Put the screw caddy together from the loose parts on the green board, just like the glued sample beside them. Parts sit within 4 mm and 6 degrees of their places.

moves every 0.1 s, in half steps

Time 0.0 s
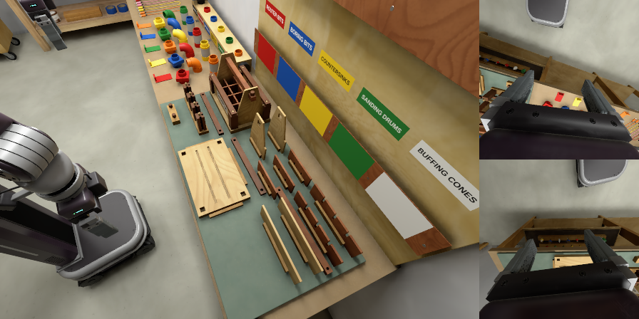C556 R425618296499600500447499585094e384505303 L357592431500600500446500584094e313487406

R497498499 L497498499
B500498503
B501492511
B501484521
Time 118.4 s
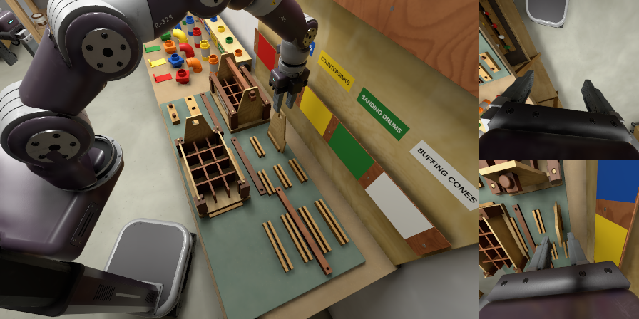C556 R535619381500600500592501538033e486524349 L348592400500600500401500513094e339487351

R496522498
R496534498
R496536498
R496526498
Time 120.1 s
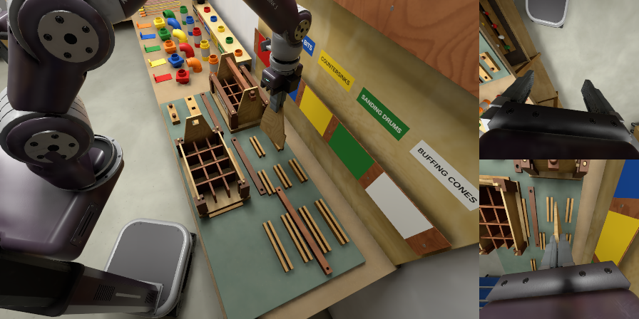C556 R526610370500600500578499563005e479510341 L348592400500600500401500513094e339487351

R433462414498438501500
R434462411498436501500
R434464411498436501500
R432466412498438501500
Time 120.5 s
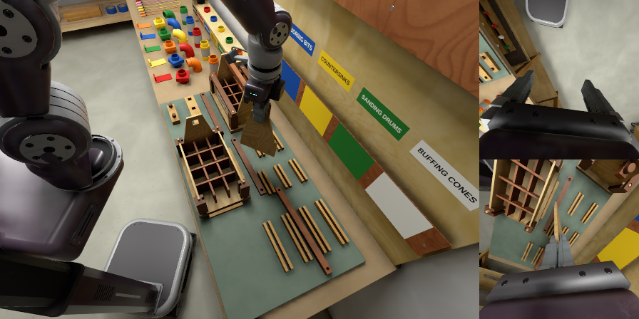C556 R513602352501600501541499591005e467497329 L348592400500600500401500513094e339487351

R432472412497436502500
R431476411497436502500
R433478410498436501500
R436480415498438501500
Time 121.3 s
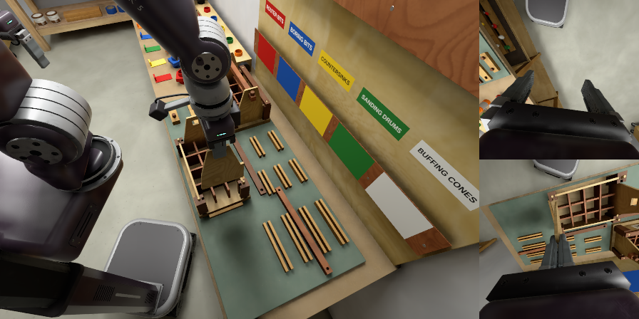C556 R489597321500600500464500593005e446486313 L348592400500600500401500513094e339487351

R494534490e528508504
R498522497e521506504
R497512499e511504503
R497504499e504502502
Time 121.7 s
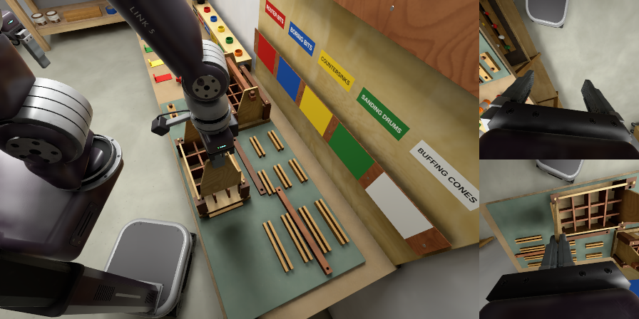C556 R488603320499600500461500592005e451487313 L348592400500600500401500513094e339487351

Re500502500
hold
R499498498
hold
hold
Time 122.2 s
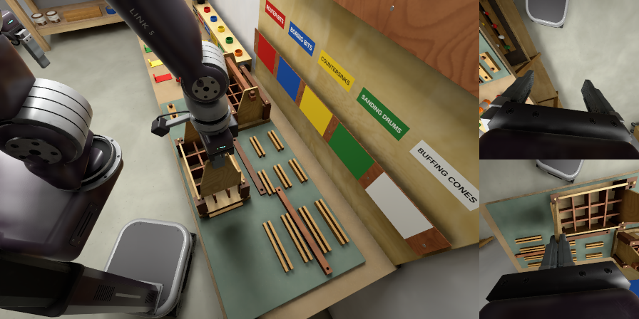C556 R488603320499600500461500592005e451488313 L348592400500600500401500513094e339487351

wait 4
R500500500
hold
hold
hold
R497506499
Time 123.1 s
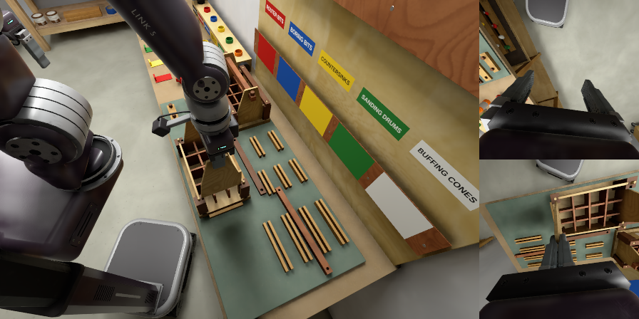C556 R488603320499600500461500592005e451488313 L348592400500600500401500513094e339487351

R498512501
R501512502
R500508500
R499508498
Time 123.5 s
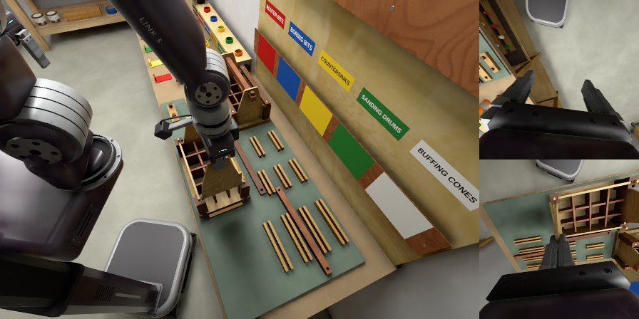C556 R489606320499600500461500592005e453489314 L348592400500600500401500513094e339487351

R497508499
hold
R499500498
hold
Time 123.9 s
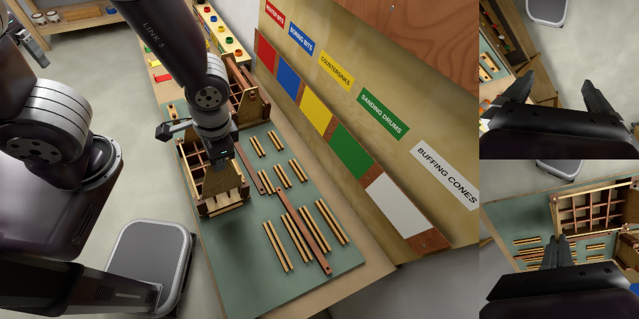C556 R489607320499600500461500592005e455490314 L348592400500600500401500513094e339487351

hold
R500504500
R499510498
R499514498
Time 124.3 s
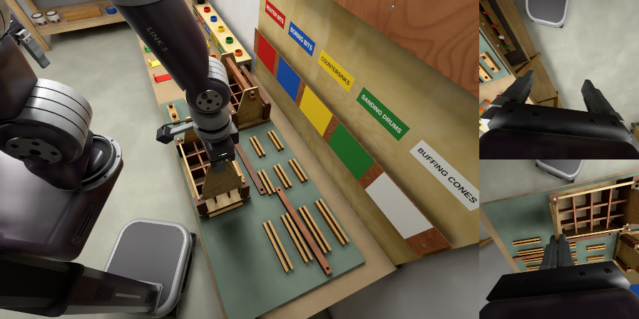C556 R489609320499600500461500592005e456490314 L348592400500600500401500513094e339487351

R499518498
R497530499
R497542499
R498548501
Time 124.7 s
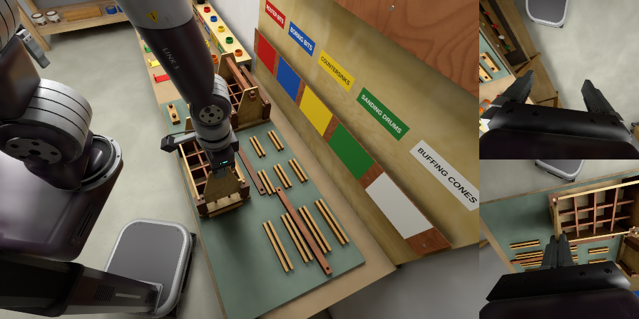C556 R488617320499600499461500592005e462494315 L348592400500600500401500513094e339487351

R500548500
R499536498
R497520499
R497508499
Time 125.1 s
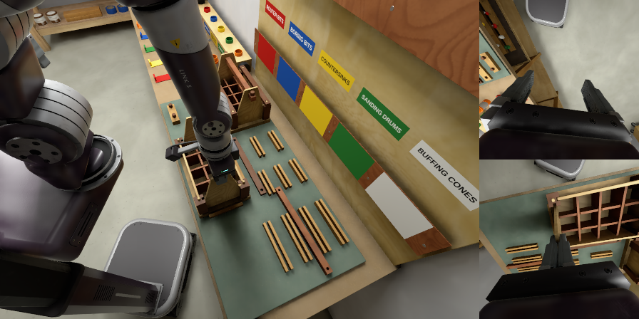C556 R488623320500600500461500592006e468499316 L348592400500600500401500513094e339487351

hold
hold
hold
R499504498500500500517
hold
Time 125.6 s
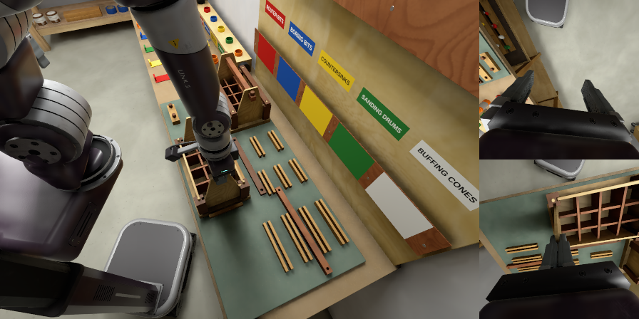C556 R488623320500600500461500592005e468499316 L348592400500600500401500513094e339487351

hold
hold
hold
hold
R500500500
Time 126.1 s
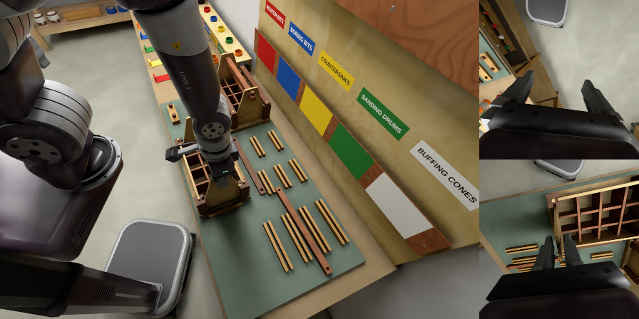C556 R489624320499600500461500592022e469500316 L348592400500600500401500513094e339487351

hold
R497482499
R497460499
R499448503500494500500
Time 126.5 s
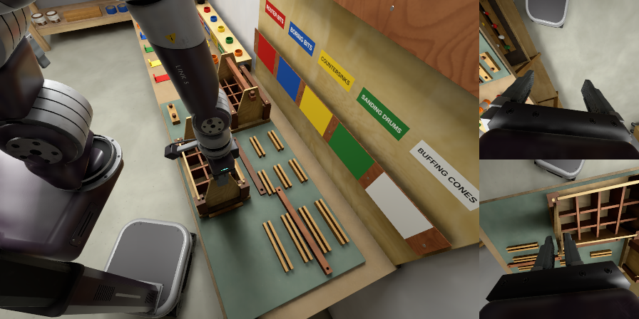C556 R489620320500600500461500592022e466497316 L348592400500600500401500513094e339487351

R502450511500484500500
R510468524500468500500
R520492540500450500500
R529516551501436502503
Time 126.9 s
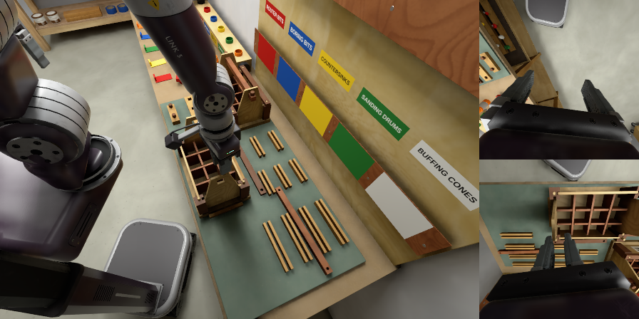C556 R491614325500600499441500581022e461494318 L348592400500600500401500513094e339487351

R531534558501428502500
R533552562502422499500
R533568566502416499500
R533578566502414499500
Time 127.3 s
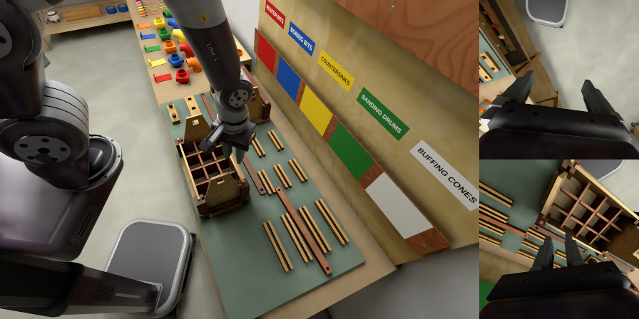C556 R498624338499600499407499536025e472503328 L348592400500600500401500513094e339487351

R533582566502414499500
R530586561502420499503
R528590553502430499500
R521586541502444499500
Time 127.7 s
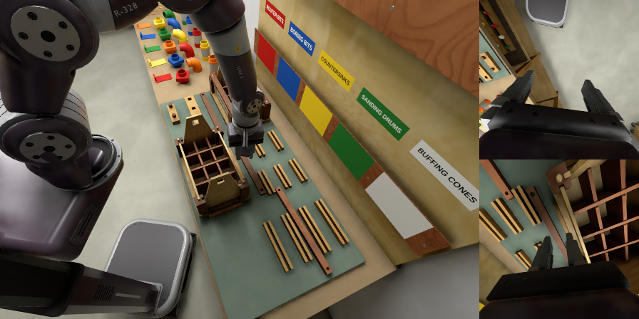C556 R505643351498600499402498478028e483521339 L348592400500600500401500513094e339487351

R512576528502462499500
R507556515502478496500
R503532505
R500512500502498499500
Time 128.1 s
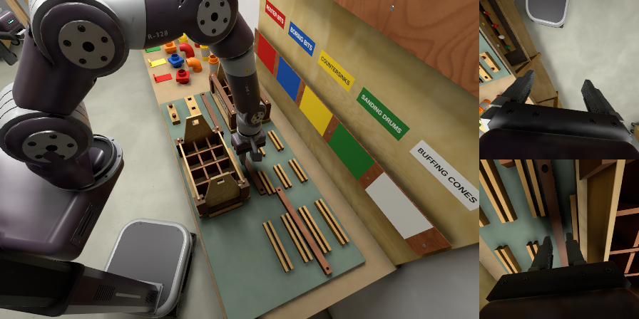C556 R508655356499600499408499460028e487532344 L348592400500600500401500513094e339487351

hold
R499500498
hold
hold
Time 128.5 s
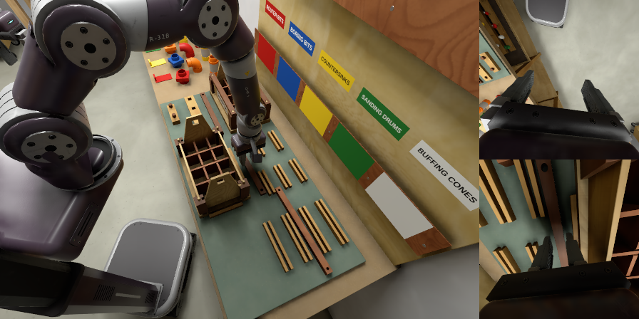C556 R508656355499600500408499460028e487533344 L348592400500600500401500513094e339487351

hold
R497510499
R497522499
R497526499
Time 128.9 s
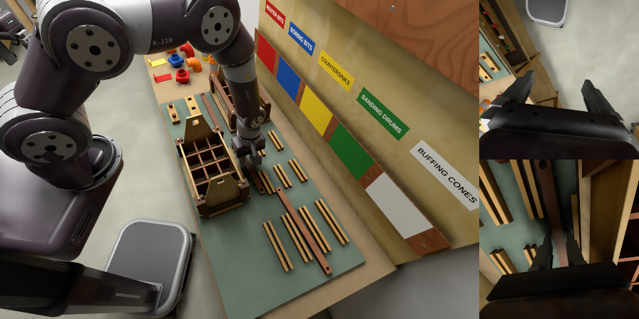C556 R508659356499600500408499460028e488535344 L348592400500600500401500513094e339487351

R499520498
R497512499
R496506498
hold
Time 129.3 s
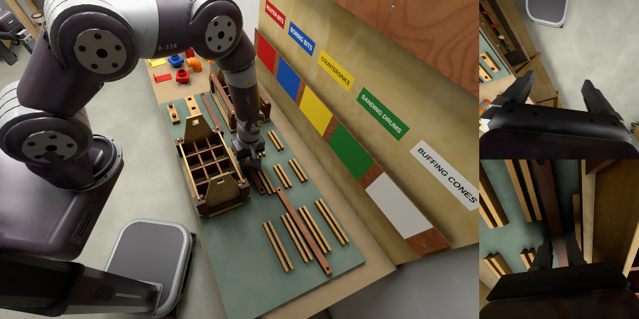C556 R507662356499600500408499460028e489539345 L348592400500600500401500513094e339487351

hold
R499498498
R499498498500500500481
hold
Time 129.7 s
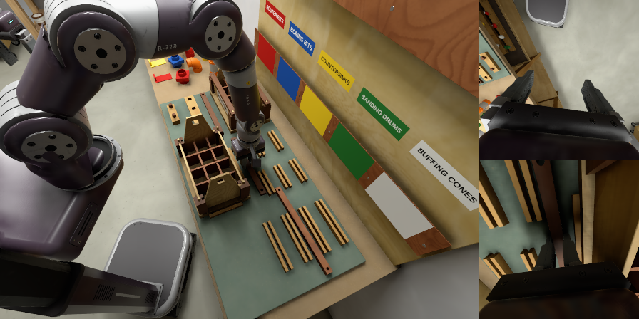C556 R508662356499600500408499460019e489539345 L348592400500600500401500513094e339487351

hold
hold
R499486498
R499464498
R496440498
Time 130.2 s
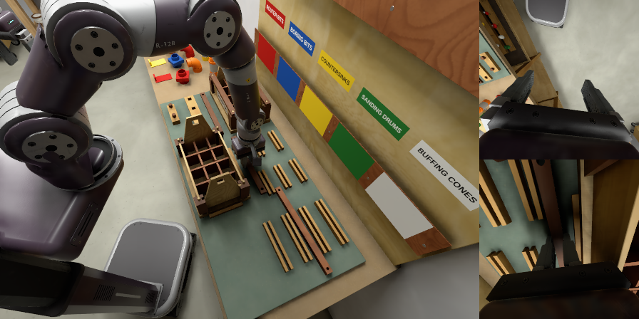C556 R508659356499600500408499460019e488536344 L348592400500600500401500513094e339487351

R496420498
R491408496
R479404492
R464406487
